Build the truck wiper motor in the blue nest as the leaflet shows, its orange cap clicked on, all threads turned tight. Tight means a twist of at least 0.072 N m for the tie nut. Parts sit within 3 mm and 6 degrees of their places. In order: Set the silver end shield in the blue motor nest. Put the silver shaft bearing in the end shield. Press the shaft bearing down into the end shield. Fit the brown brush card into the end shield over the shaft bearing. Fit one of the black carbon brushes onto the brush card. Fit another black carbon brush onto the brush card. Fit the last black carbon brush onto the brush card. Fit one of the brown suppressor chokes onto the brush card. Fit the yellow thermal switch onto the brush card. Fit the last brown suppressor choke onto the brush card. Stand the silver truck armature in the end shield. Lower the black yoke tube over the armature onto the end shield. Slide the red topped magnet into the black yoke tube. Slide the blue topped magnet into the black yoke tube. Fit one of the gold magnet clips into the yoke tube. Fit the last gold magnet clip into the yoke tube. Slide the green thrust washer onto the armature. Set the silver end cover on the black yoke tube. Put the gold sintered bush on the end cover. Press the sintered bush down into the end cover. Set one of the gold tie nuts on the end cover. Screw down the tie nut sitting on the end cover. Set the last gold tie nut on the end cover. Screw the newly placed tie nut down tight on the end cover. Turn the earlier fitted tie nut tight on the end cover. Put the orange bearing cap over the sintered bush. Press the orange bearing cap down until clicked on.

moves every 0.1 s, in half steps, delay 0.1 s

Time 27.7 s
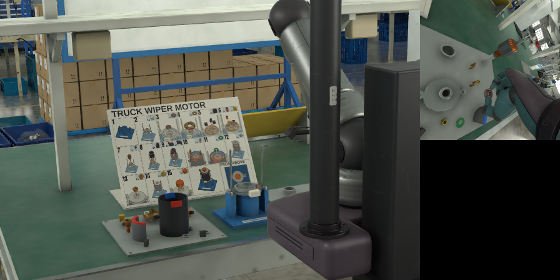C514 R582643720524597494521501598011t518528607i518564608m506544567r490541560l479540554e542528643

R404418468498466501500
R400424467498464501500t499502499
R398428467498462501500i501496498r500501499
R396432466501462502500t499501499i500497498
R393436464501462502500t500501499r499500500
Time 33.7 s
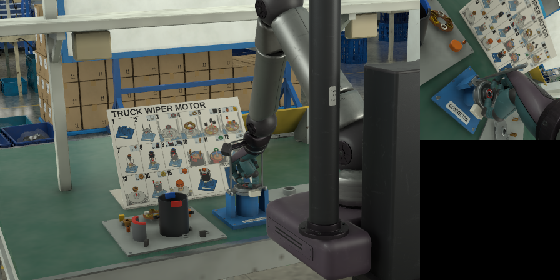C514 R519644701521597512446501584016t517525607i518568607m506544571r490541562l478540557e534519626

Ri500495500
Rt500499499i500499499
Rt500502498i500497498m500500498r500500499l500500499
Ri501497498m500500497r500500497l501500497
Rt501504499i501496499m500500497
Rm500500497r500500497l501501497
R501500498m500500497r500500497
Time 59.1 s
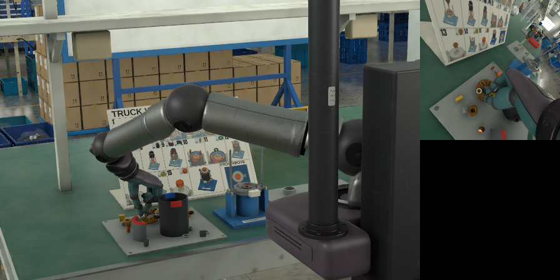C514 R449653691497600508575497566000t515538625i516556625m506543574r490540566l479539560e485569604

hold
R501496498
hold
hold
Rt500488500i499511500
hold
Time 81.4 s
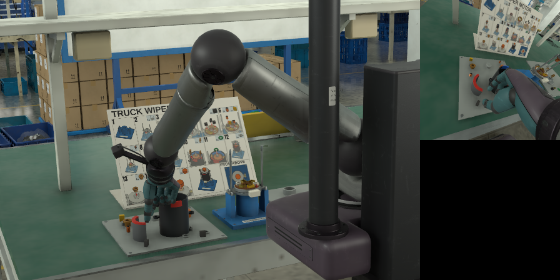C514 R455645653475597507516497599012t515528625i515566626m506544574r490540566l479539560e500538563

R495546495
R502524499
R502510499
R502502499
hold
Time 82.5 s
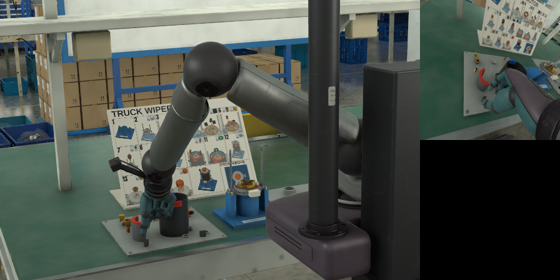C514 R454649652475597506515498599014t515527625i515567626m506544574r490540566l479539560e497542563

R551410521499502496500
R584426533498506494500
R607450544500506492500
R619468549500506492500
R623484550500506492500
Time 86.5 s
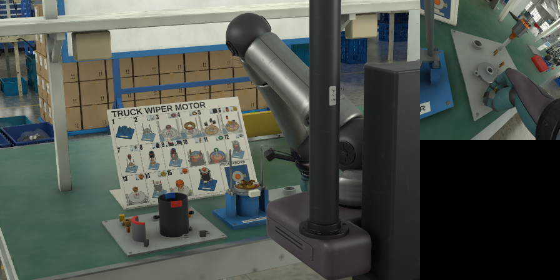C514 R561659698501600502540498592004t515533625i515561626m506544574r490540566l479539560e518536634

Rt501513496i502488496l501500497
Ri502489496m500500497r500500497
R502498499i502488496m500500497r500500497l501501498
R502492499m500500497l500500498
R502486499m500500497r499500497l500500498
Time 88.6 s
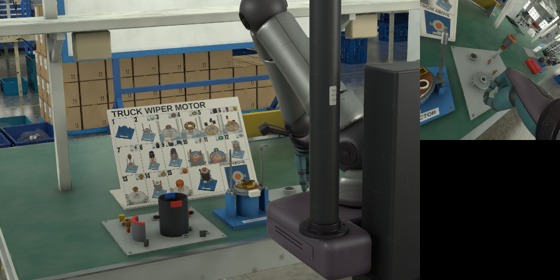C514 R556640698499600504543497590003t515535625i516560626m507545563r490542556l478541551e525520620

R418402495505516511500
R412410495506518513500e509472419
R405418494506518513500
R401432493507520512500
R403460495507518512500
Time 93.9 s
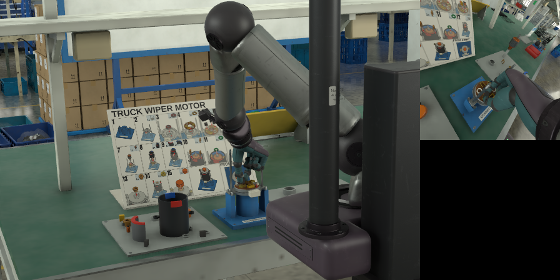C514 R516636696486598514565498576003t515535625i516560626m507545563r490542556l478541551e507528599

R503502497
R505500497
R503498497500500500500
R503498497497500497500
R502498499494500491500
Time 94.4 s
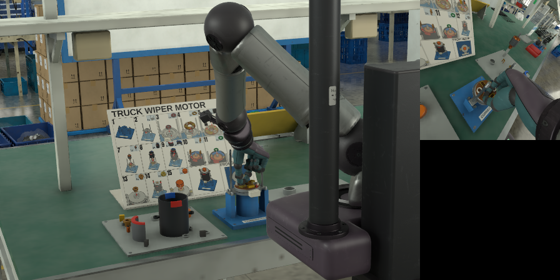C514 R516636696486598514565498576003t517535624i516560626m507545563r490542556l478541551e506528599

R499500502490500486500t500511496
R497502503487500483500
R495502503485500481500
R497502503485500483500
R497504503488500487500
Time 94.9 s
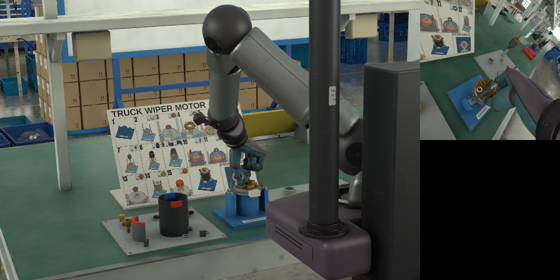C514 R516637696496600507565498576003t516535624i516560626m507545563r490542556l478541551e505530601

hold
hold
hold
Rt501509498i501491497
Rt500503499i500497499
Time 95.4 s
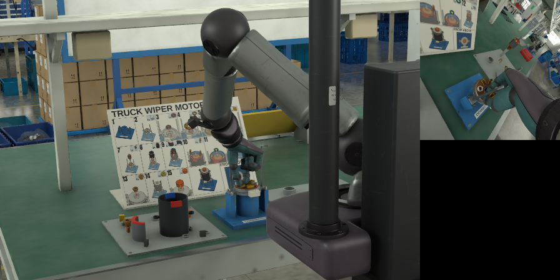C514 R515637696502600501565498576003t516535624i516560626m507545563r490542556l478541551e505531603

Rt500499500i500501500
Rt500497500i500503500
Rt500496500i500504500
hold
hold
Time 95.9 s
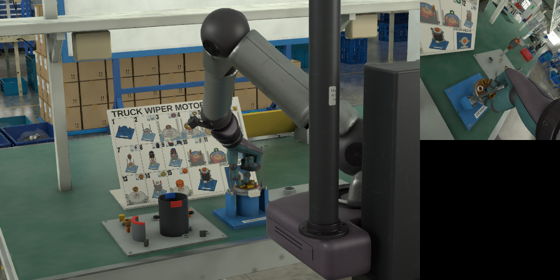C514 R515638696502600501565498576008t516531624i516563626m507545563r490542556l478541551e505531603

hold
R502494499
R504474499t500501500
R501448498
R498416494500496500500
R493394488500490500500m500500502r500499502l500499501e557438464
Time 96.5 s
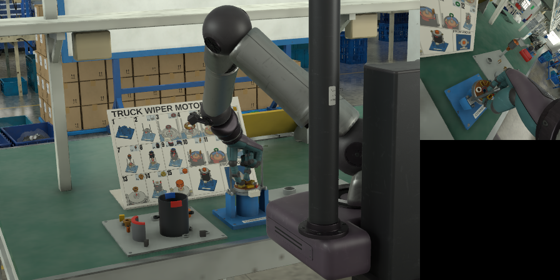C514 R515634696502600501565498576010t516530624i516564626m507545563r490542556l478541551e506529602

R481396474499480498500m500501504r500497503l501497503
R469416461498468499500m500499504r500499506l501498505
R451456443497454497500i499499500m500498507r500499504
R440492429497442497500m500499506l500500502
R434532423499436496500m499501504r500500502l500500502
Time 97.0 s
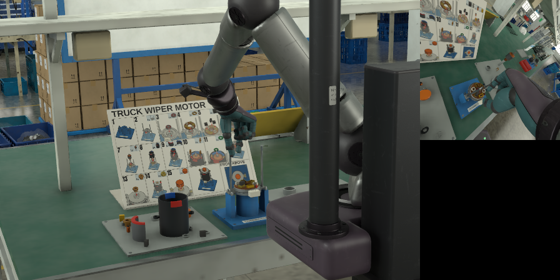C514 R510614690503600501550498587009t516530624i515565626m507544568r490540561l479539555e519516592

R433560421499434496500t499499500m499500502r500500502
R436582424499438496500m500500502r500500502
R442594431499444498500r500500502l501500502
R450602439499450498500r500500502
R459606449499458498500m500500501
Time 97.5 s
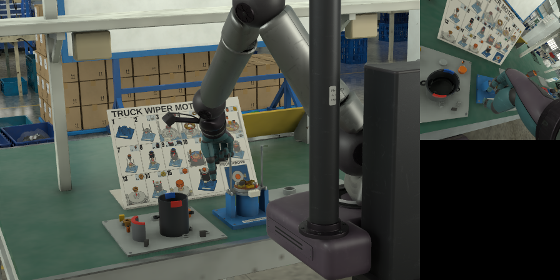C514 R495628673506600502503497600009t515529624i515564626m506544573r490540564l479539558e519516584

R471602462500468500500l500500501
R483592474500480500500
R492572486500490500500
R498550494
R499526498
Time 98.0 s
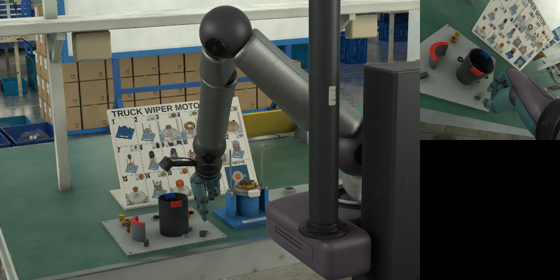C514 R488650665507600504480498598009t515529624i515564626m506544574r490540566l479539560e503530581

R502510499
R502502499
hold
hold
hold
R504510499500504500500
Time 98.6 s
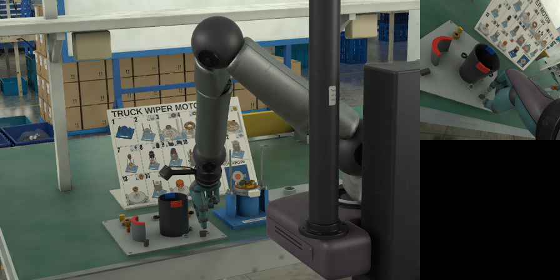C514 R488653665506600504480498598009t515529624i515564626m506544574r490540566l479539560e500533581

R506524498500506500500
R503532497
R503530497
R502518499501502502500
hold
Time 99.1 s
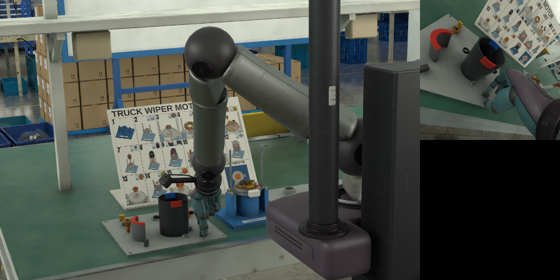C514 R488659664507600503482498598009t515529624i515564626m506544574r490540566l479539560e497538581

hold
Rt500505500i501493500
hold
Rt500505500i501493500
Rt500505500i501493500
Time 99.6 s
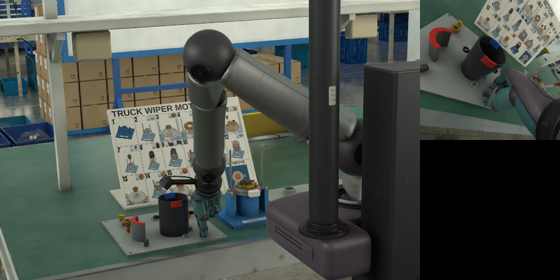C514 R488659664506600504483497599002t515534624i516558626m506544574r490540566l479539560e496539581

Rt500505500i501493499
Rt500501500i500496499
Rt501506498i501493498m500500499l500500499
Rt501511496i502489496m500500497r500500497l500500498
Rt501513495i502488495l501500497
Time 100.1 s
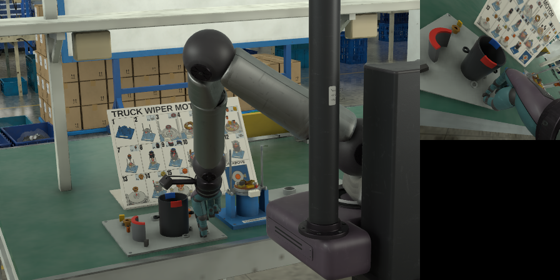C514 R488659664506600504483497599000t515535625i516554626m506544574r490540565l479539559e496539581

Rm500500497r500500497
Rt502512496m500500497r500500497l501501497
R501492498t502511497m500500497
R501484498m500500497r500500497l500500498
R502474499m500500497r500500497l500500498
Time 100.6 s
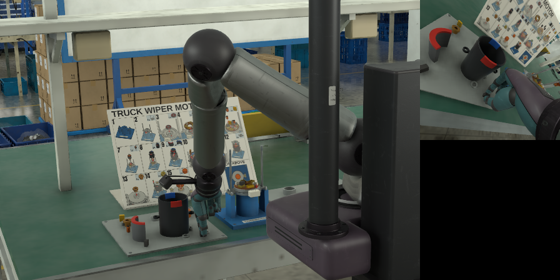C514 R488659664506600504483498599000t515536624i516554626m506544569r491540561l479540555e496539581

R502466499
R502466499t502511496m500500497r499501498l500501498
R504470499
R504482499
R502490499m500501498r500501499l500501499
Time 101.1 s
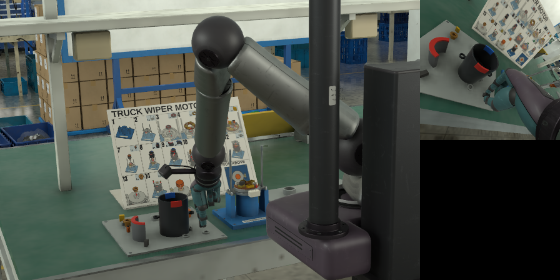C514 R488652664506600504483497599000t515536624i516554626m507544565r490541557l479540552e500533581

hold
hold
Rr500502499l500501499
R504496499
R504476501500498500500
R507452504
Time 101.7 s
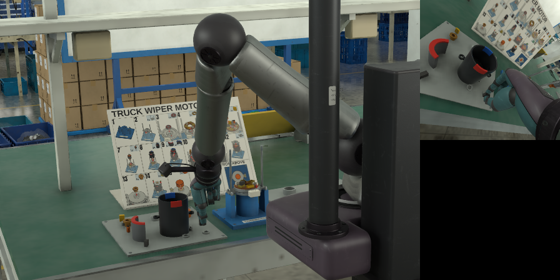C514 R488651664506600504483498599000t515536624i516554626m507545563r490543556l478542551e501532581

R514422513500494500500
R523400523500488500500
R535390536500482500500
R543394546500478500500
R549406553501474502500
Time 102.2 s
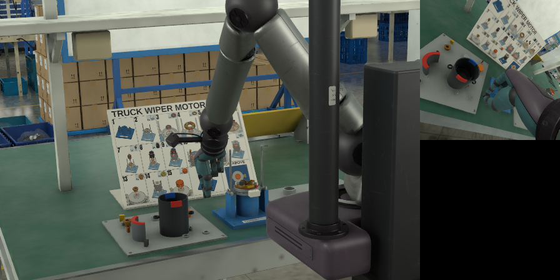C514 R492632669506600504475498597000t515536624i516554626m507545563r490543556l478542550e517517585

R550416555501474502500
R548428554501474502500
R545442550501476502500
R543454546500478500500e588484541
R541460545500480500500e573492532
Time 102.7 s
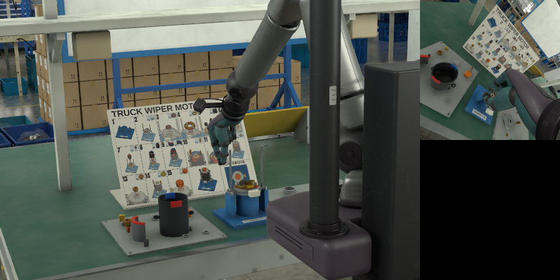C514 R502616681504600505456497590000t515536624i516554626m507545563r490543556l478542550e546505599

R541468545501478502500e565496534
R543476544501478502500e564500539
R543484546501478502500e561504542
R543488546500478500500e559508544
R549506553500474500500e564516561
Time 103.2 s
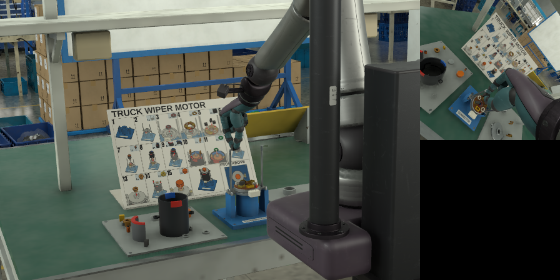C514 R511610692503600505442497582000t515536624i516554626m507545563r490543556l478542550e561504607

R555528560501470502500e576528581
R552562554501474502500e578542599
R541586543502480501500e573554603
R525596524502488501500e555556591
R513590511t503511497
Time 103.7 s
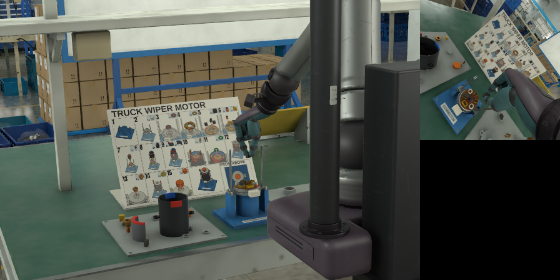C514 R520622703501600506428497570000t515536624i516554626m507545563r490543556l478542550e576511626

R504570501
R501550498500498500500
R501528498
R502514499
hold
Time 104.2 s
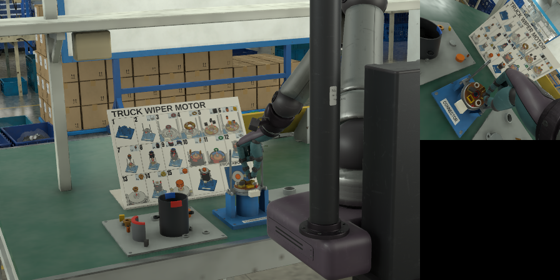C514 R521635704501600506427496568000t515536624i516554626m507545563r490543556l478542550e581519638

R501500498
hold
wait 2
R501500498502500499500
R499502498503500497500
R499504498
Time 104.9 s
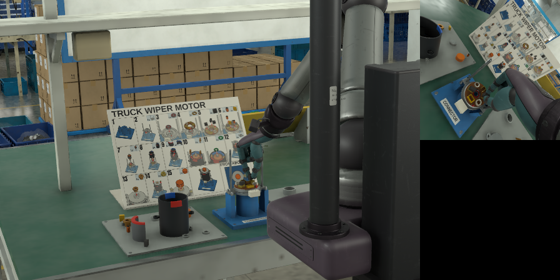C514 R521635704501600507427496568000t515536624i516554626m507545563r490543556l478542550e581520638

R500504500501500498500
R502504499
hold
R502502499
R502502499
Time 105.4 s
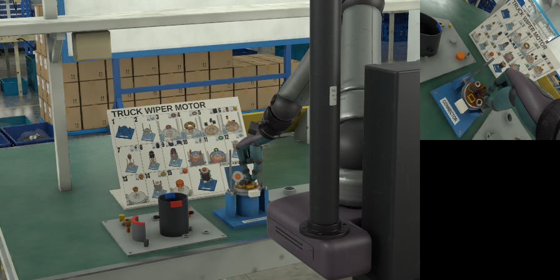C514 R521636705503600508427497568000t515536624i516554626m507545563r490543556l478542550e580520638

R502502499
hold
R501500498
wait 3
Rt501507498i501494498
Rt500501500i500499500
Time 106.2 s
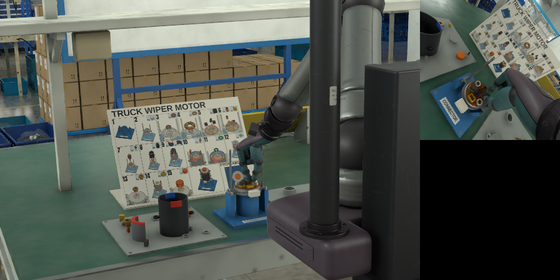C514 R522637705503600508427497568000t515536624i516554626m507545563r490543556l478542550e580520639

Rt500498500i500502500
Rt500496500i500503500
hold
hold
Rt500501500i499503500m500500502r500499502l500499501
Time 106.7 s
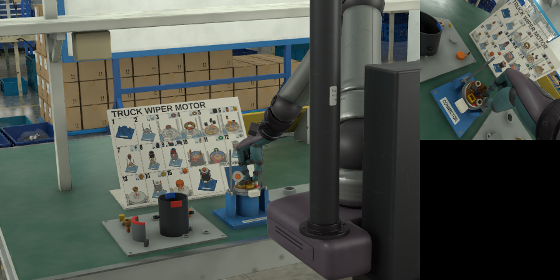C514 R522637705503600508427497568004t515532624i516557626m507545563r490543556l478542550e580520639

hold
R501486498t500498500i499506500m500501503r500500503l500499501
R501464498t500497500m500499506r500499504l501498505
R499432498500502500500m500499504l501498505
R497400497500506500500m500499503l500499502
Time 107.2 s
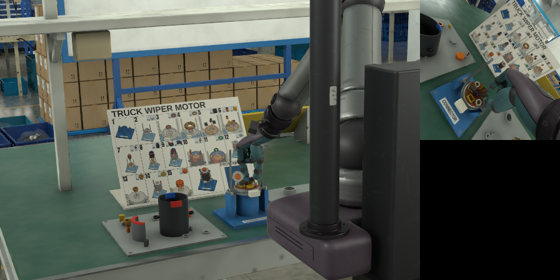C514 R522635704502600507427497568008t515531624i515563626m507545567r490542559l478540553e580519637

R489390489500512500500m500500502r500498504l500500502
R476406480500524500500
R466428472498536501500m499500502e415458413
R461448471498540501500m499500502r500500502l501500502e413470422
R466466472500540500500m500500502r500501501e418480433
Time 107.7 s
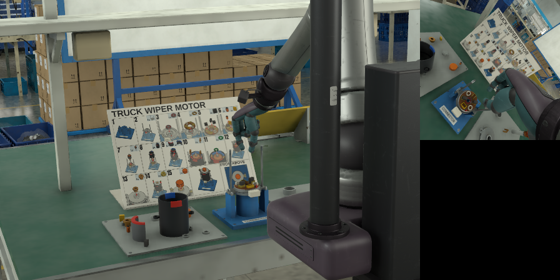C514 R518615702503600507436497577009t515530624i515564626m506544571r490539565l478539557e568507619

R468480473500540500500r500501501l500500502e422490442
R468488473501538502500m500500501l500500501e426496449
R466492472501540502500m500499501e429500453
R461496469501544502500e425506452
R456502466501548502500
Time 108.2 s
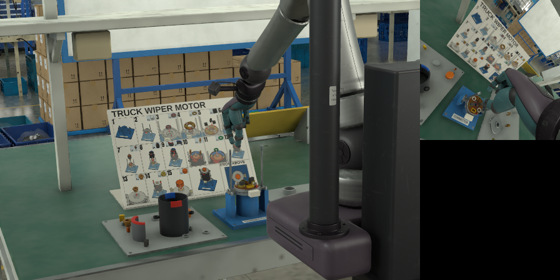C514 R510610696505600505463497593009t515530624i515564626m506544574r490540566l479539559e551505606

R451504463501554502500
R443510457501564502500
R437518449501572502500
R429526444501578502500
R429532443501580502500
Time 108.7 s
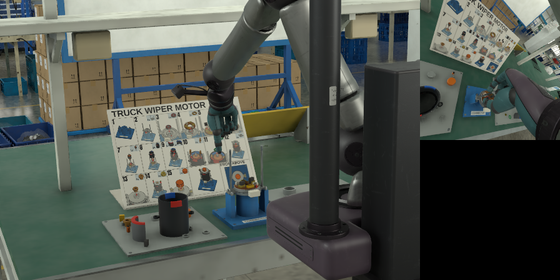C514 R499612687505600502506497600009t515530624i515564626m506543574r490540566l479539559e531509594

R429536443501580502500
R429540444501580502500
R429546444501580502500
R431550444501580502500
R431554442501580502500
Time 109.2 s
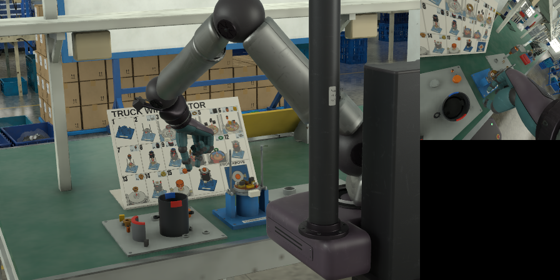C514 R482620674504600500564497577009t515530624i515564626m506543574r490540566l479539559e509524589

R431556442501580502500
R431560442501580502500
R431564444501578502500
R432570446501578502500
R435574449501576502500
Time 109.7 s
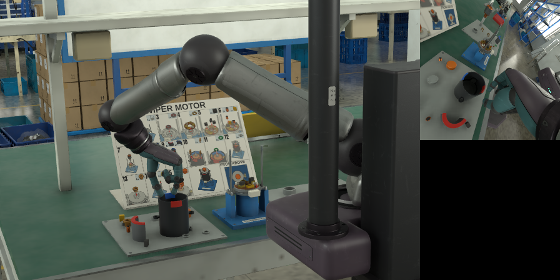C514 R465634661503600500597497525009t515530624i515564626m506543574r490540566l479539559e493545593

R445574457500566500500
R460570467500550500500
R478558479501530502500
R492544492
R499524498
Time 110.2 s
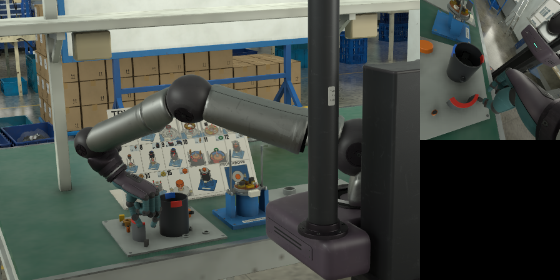C514 R454650652504600500598496480009t515530624i515564626m506543574r490540566l479539559e486565602

hold
hold
hold
hold
R502512499500498500500
R501524498500496500500
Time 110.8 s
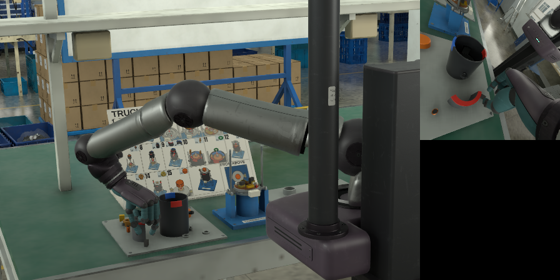C514 R453653652503600500598497479009t515530624i515564626m506543574r490540566l479539559e486566603

R501532498
R501528498
R504518499
R504508499
hold
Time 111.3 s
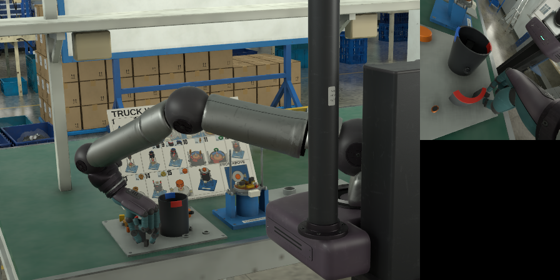C514 R453659652503600500598497480009t515530624i515564626m506543574r490540566l479539559e485570604

Rt500505500i501493500
hold
Rt500505500i501492499
Rt500505500i501493499
Rt500504500i501494500
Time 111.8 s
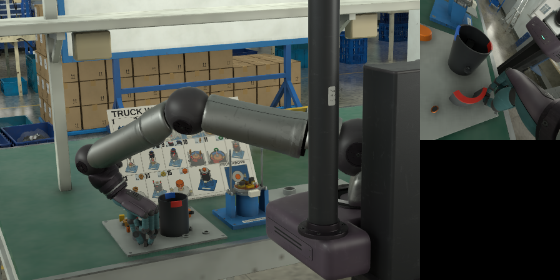C514 R453659652503600500598497480001t515535624i516557626m506543574r490540566l479539559e485570603

Rt500503499i500497499
Rt501507497i501493497m500500498r500500498l500500499
Rt501511496i501490495m500500497r500500497l501500497
Ri502490496m500500497
Rt501511496i502489496m500500497r500500497l501501497
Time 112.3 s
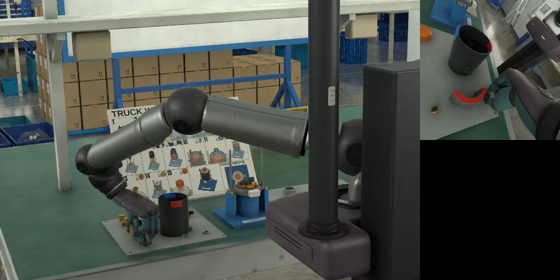C514 R453659652503600500598497480000t515536624i516555625m506543572r490540564l479539558e485570603

R502496499m500500497r500500497
R502492499m500500497r500500497l500500498
R502484499m500500497r500500497l500500498
R502474499
R502466499m500500497r500501497l500501498
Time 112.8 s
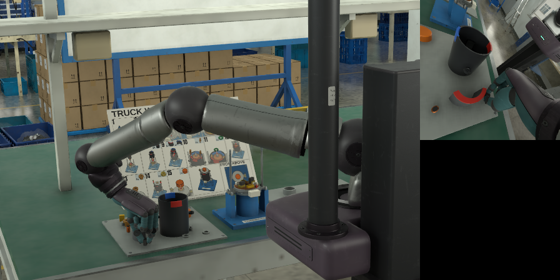C514 R453658652503600500598497480000t515537624i516555625m506543567r491540560l479540554e485570603

R502464499
R504470499
R503480497t502511497m500501498r499501499l500501499
hold
hold
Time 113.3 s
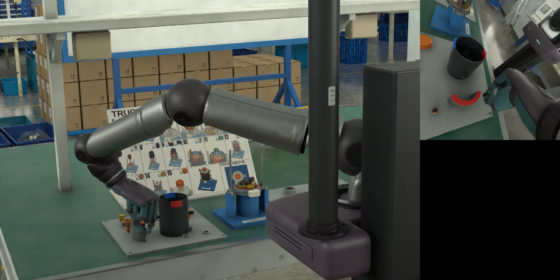C514 R453652652503600500598497480000t515537624i516555625m507544564r490541557l479541552e486566603

Rr500501499
hold
R504496501
R509476504500498500500
R517452510500496500500
R533426524500492500500
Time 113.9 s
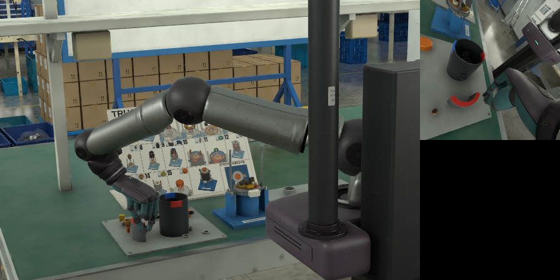C514 R454650652503600500598497481000t515537624i516555625m507545563r490542556l478542551e486565602

R552410540500490500500
R568406554500486500500
R578410560500484500500
R584418565502482499500
R587422568502482499500
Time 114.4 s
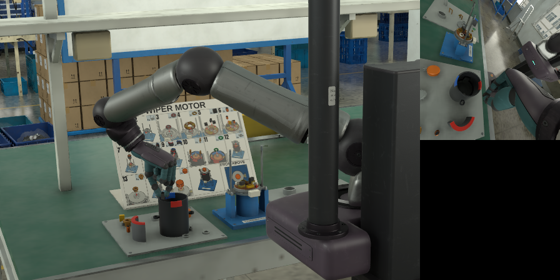C514 R466631663502600500600498491000t515537624i516555625m507545563r490542556l478542551e492550601

R591428569502482499500
R593432570501480498500
R594438572501480498500
R595442576502480499500
R597450577502480499500
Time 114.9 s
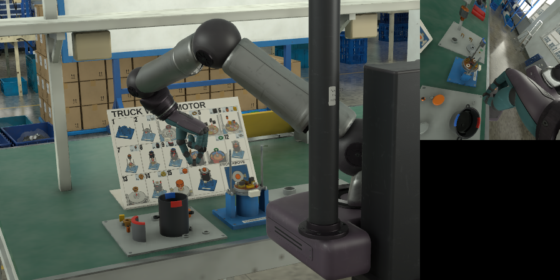C514 R486615679503600501600497506000t515537624i516555625m507545563r490542556l478542551e500536603

R602456578502480499500
R602470578502478499500
R602484578500478500500
R593508570502480499500
R578534560502484499500
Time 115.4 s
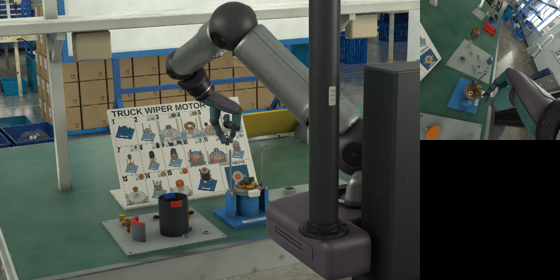C514 R508608698503600502598497522000t515537624i516555625m507545563r490542556l478542551e509528608

R552568538502490499500
R529594521
R512604507
R506596500
R503574497
